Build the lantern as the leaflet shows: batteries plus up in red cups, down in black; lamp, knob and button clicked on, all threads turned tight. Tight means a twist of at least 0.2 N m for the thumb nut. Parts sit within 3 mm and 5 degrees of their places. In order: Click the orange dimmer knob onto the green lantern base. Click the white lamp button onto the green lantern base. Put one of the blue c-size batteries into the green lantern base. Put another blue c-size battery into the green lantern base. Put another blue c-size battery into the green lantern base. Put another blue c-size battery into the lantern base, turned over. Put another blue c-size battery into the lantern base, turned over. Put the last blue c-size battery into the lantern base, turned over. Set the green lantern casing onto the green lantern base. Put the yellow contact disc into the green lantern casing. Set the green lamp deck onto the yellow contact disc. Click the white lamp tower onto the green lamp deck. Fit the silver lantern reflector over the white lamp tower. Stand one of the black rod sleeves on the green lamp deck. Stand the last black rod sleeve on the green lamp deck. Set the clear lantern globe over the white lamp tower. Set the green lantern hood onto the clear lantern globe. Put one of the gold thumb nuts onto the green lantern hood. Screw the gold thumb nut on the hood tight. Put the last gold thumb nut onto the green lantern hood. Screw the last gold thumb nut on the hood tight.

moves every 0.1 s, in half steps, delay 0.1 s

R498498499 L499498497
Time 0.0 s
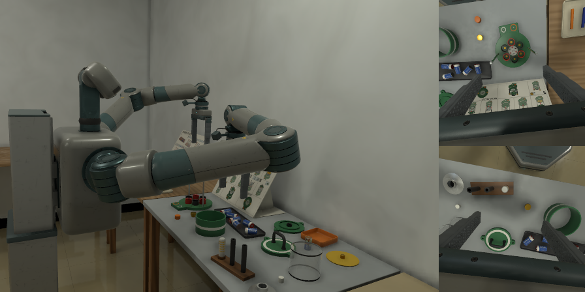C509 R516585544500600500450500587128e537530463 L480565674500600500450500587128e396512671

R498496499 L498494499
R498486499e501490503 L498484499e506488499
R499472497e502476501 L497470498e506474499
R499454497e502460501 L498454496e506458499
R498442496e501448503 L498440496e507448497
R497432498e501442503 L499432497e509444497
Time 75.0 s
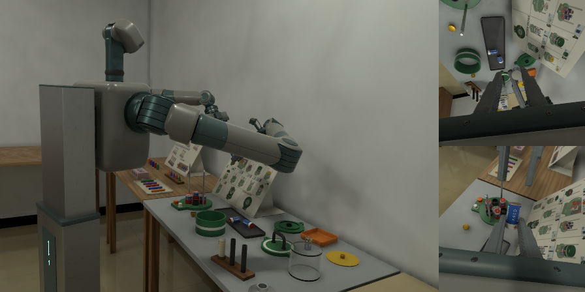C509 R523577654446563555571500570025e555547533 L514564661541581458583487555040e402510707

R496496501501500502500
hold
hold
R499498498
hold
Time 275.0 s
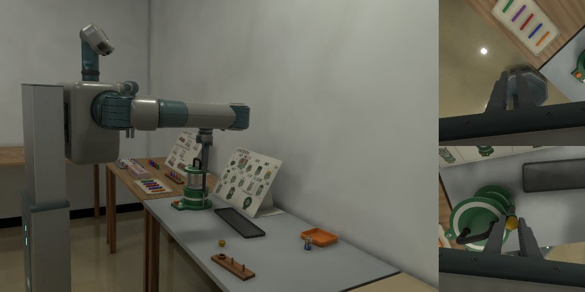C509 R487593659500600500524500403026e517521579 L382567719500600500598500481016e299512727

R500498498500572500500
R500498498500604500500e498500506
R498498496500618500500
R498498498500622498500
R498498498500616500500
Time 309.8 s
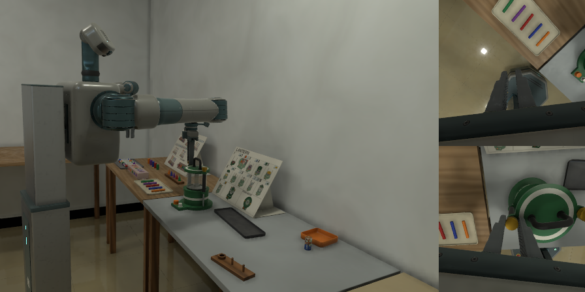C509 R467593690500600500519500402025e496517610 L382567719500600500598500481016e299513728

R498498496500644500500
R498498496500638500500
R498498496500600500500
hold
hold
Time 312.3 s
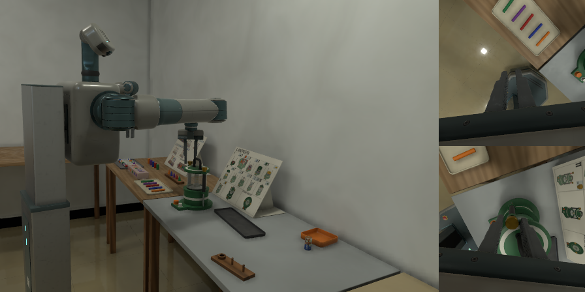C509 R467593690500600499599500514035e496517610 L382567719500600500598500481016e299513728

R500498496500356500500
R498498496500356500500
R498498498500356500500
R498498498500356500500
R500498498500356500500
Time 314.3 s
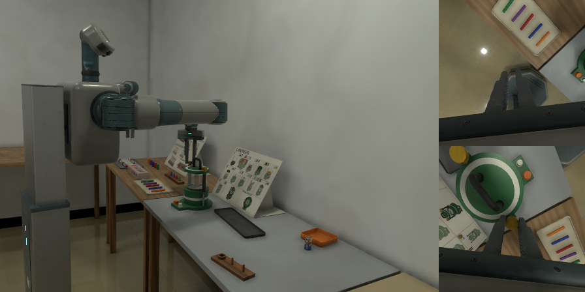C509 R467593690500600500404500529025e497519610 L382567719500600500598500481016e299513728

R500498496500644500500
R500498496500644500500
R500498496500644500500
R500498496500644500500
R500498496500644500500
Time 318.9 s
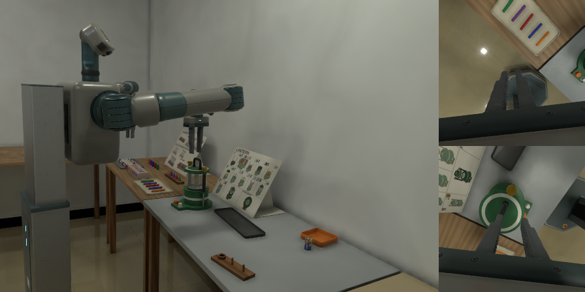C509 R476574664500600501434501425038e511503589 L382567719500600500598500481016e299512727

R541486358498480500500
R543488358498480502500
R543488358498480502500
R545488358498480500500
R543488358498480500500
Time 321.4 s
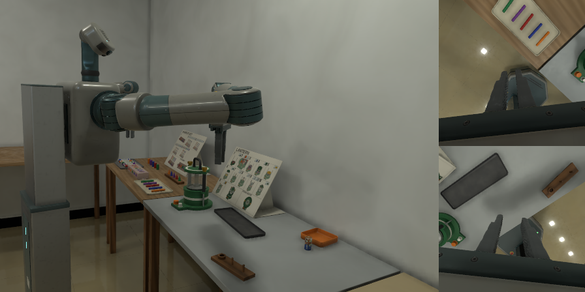C509 R504566577500600500473500404038e517507494 L382567719500600500598500481016e299513727

hold
hold
hold
hold
hold
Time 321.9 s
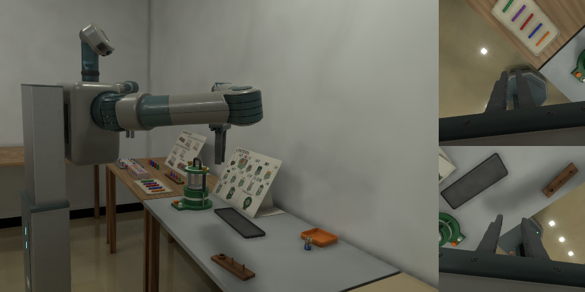C509 R504566578500600500473500404038e517507494 L382567719500600500598500481016e299513727

done
